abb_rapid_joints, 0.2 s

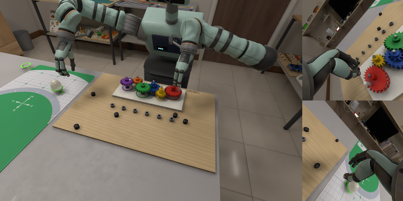R joints 143 94 -105 107 -114 74 -155, 634 -315 125, 0 0 -100, 100 -1 0, 28, tips 13 19 105, 20 60 105, 5 60 105. L joints 109 65 -51 127 113 -126 126, 547 116 112, 2 0 -100, -100 0 -2, 11, tips 14 -26 105, 21 -49 106, 5 -50 105. Torso joints 37. Base. Camera 1075 151 482, -71 -19 -67, -29 96 3
T_ROB_R: MoveAbsJ [143.4,94.5,-104.5,107.0,-114.2,73.5,-155.4], vmax, fine, tool0;
T_ROB_R: g_MoveTo 28.5;
T_ROB_R: Set_thumb [12.9,18.9,104.8];
T_ROB_R: Set_index [20.3,59.7,105.4];
T_ROB_R: Set_middle [5.4,60.2,105.1];
T_ROB_L: MoveAbsJ [108.6,64.7,-50.7,127.1,113.4,-126.4,126.0], vmax, fine, tool0;
T_ROB_L: g_MoveTo 11.1;
T_ROB_L: Set_thumb [13.9,-25.9,105.0];
T_ROB_L: Set_index [20.5,-49.0,105.6];
T_ROB_L: Set_middle [5.4,-50.1,105.5];
Set_torso [36.8];
Set_base [0.0,0.0,0.0];

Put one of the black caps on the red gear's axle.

T_ROB_R: MoveAbsJ [143.0,94.3,-104.6,106.9,-114.2,73.2,-155.2], vmax, fine, tool0;
T_ROB_R: g_MoveTo 28.7;
T_ROB_R: Set_thumb [12.7,19.0,104.9];
T_ROB_L: MoveAbsJ [110.8,63.1,-52.9,130.4,116.4,-128.3,132.9], vmax, fine, tool0;
T_ROB_L: g_MoveTo 0.0;
T_ROB_L: Set_thumb [14.6,-32.3,103.6];
T_ROB_L: Set_index [20.1,-45.8,105.0];
T_ROB_L: Set_middle [5.1,-47.3,104.8];
Set_torso [37.8];
